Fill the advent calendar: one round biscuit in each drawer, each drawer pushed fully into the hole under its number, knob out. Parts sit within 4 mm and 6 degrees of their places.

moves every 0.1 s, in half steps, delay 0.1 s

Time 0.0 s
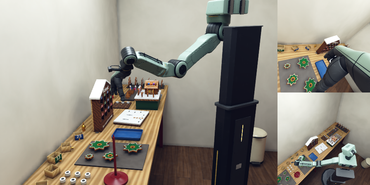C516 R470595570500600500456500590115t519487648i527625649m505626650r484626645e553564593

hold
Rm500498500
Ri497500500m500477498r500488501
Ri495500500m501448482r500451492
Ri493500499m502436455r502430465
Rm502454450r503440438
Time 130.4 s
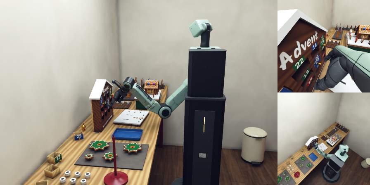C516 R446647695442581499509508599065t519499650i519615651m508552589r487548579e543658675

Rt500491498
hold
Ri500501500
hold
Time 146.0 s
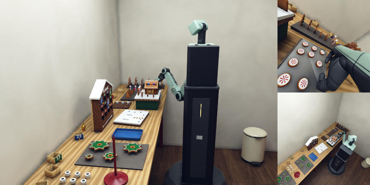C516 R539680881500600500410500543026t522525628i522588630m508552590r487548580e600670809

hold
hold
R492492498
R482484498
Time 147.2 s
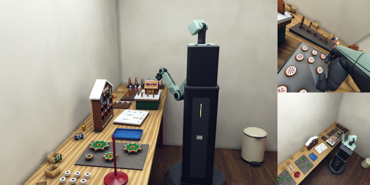C516 R532680880500600500410500543026t522525628i522588630m508552590r487548580e597669809

hold
hold
R500506502
R500512502
R500522502
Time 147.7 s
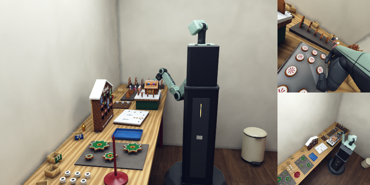C516 R531680880500600500410500543026t522525628i522588630m508552590r487548580e597669809

R500530502
R500534502
R500534502
R500524500
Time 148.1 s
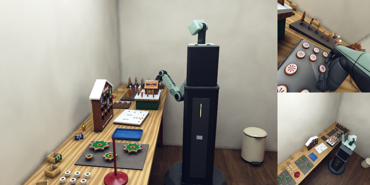C516 R531687880500600500410500543026t522525628i522588630m508552590r487548580e598671807

R500514500
hold
hold
Rt500501501i500499501
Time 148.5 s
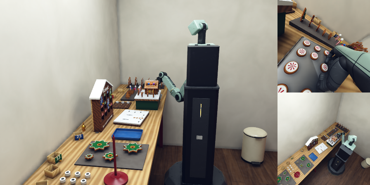C516 R531690881500600500410500543025t522525628i522587630m508552590r487548580e599672806

Rt500505501i500496501
Rt501508500i501492501
Rt501508500
Rt500501499i500499500m500500499r500500499
Rt500500499i500500499m500500496r500500496
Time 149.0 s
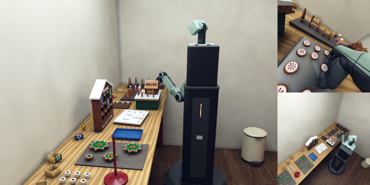C516 R531690881500600500410499543016t522531629i523581630m508552590r487548580e599672806

Rt500501499i500499499
Rm500500496r500500496
Ri500498500m500500496r500500497
Rt500502499m500500496r500500497
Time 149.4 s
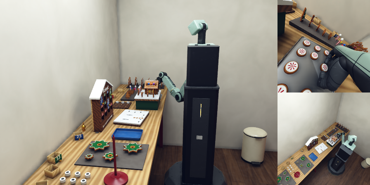C516 R531690881500600500410500543017t522531628i523582629m508552586r487548576e599672806

Rm500500496r500501497
Ri500498500m500501497
R500500498t500502500r500501498
R500498498r500501499
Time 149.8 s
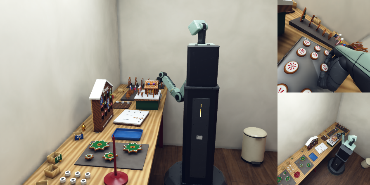C516 R531690881500600500410500543016t522532628i523581629m508553581r487549572e599672806

R500496500i500497500
R500492500
R500488500
R500482500
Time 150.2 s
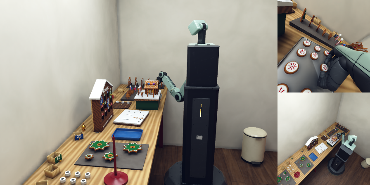C516 R531689880500600500410500543016t522532628i523581630m508553580r487550571e598672806

R498462501
R494440501
R485422501500498500500
R479410501
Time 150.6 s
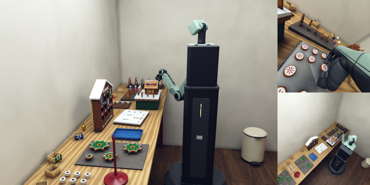C516 R530681881500600500410500543016t522532629i523581630m508553580r487550571e597669809

R475402502500498500500
R473400502
R471398501500498500500
R470398503500496500500
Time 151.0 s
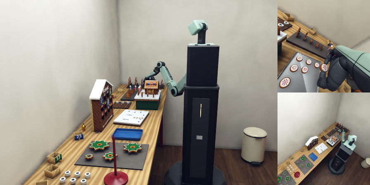C516 R525660881500600500409500542016t522532629i523581630m508553580r487550571e589659818

R468398503
R467400502500496500500
R463402501500496500500
R457404500500494500500
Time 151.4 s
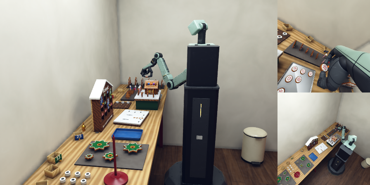C516 R518637881500600501408500539016t522532629i523581630m508553580r487550571e580644826

R447410499500492500500
R436422499500490500500
R427450496500488502500
R419474493501486502500
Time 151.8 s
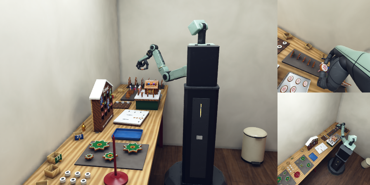C516 R506617881501600500406501534016t522532629i523581630m508553580r487550571e570625831

R410484490501480502500
R406480487501476502500
R424470483501478502500
R449458481501480502500
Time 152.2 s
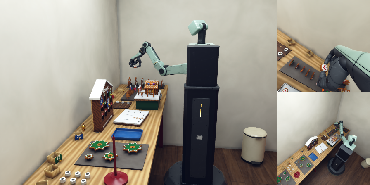C516 R487612879500600500402501519016t522532629i523581630m508553580r487550571e561610830

R482446481501482502500
R507440481501486502500
R515452487500490502500
R512470493
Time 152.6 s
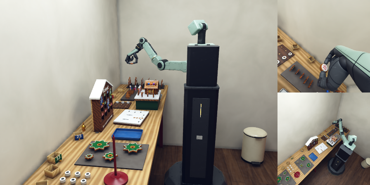C516 R481600875500600500400500506016t522532629i523581630m508553580r487550571e557597829

R507488498500498500500
hold
hold
hold
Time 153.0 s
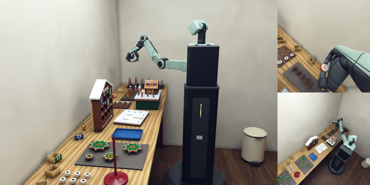C516 R482596874500600500400500503016t522532629i523581630m508553580r487550571e558595830

hold
hold
B497500500
B492500500
B487500500
